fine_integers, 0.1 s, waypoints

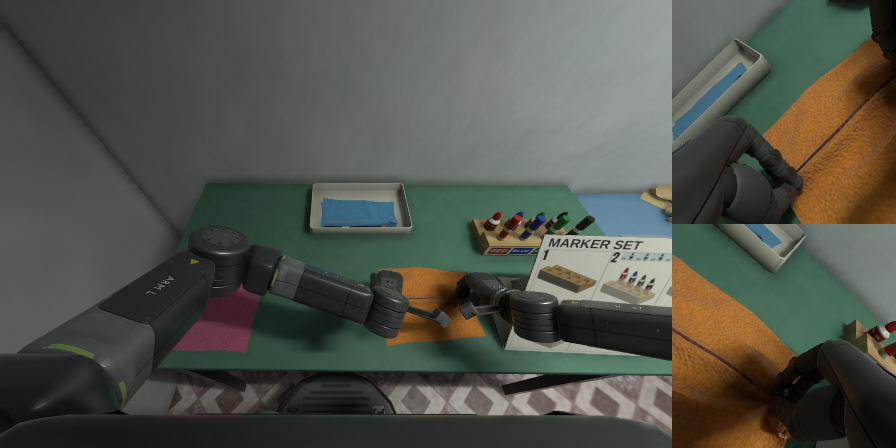R 323 -334 27, 0 0 -100, 100 1 0, 0, tips 18 49 121, 24 60 125, 5 53 123, -10 43 56, -22 42 51. L 325 -142 27, 0 -7 -100, -97 24 -1, 0, tips 14 -40 121, 24 -43 123, 6 -54 122, -10 -43 56, -22 -42 51. Base. Head 0 52. Camera 66 -3 678, 62 0 -79, 0 -100 0
32285,-33376,2750,-22139,-22285,66,0,1771,4898,12078,2414,6039,12514,490,5258,12267,-1010,4325,5589,-2191,4178,5101,32549,-14152,2734,19090,-24407,775,0,1427,-4044,12095,2390,-4299,12307,634,-5368,12235,-995,-4264,5580,-2184,-4180,5107,0,0,0,14,9066

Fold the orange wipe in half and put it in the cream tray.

32299,-33304,3393,-22089,-22242,85,0,1839,6273,11393,2134,4951,12077,509,4838,12012,-1012,4292,5575,-2152,4182,5115,32652,-14146,3395,19157,-24271,824,0,1748,-5427,11504,1883,-3461,11892,593,-4864,11989,-1015,-4231,5595,-2112,-4076,5235,-24,84,9,11,9066
